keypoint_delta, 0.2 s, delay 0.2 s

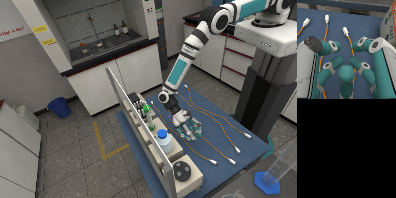R 113 683 443, 46 60 -65, -76 65 5, 26, tips 0 -28 146, 27 -9 147, 8 11 146, 12 -17 93, -14 -4 147. Base. Camera 775, -12 66 75, 98 18 0

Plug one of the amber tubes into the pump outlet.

R545503459509498506502504504t500500500i500500500m500500500r500500500l500500500
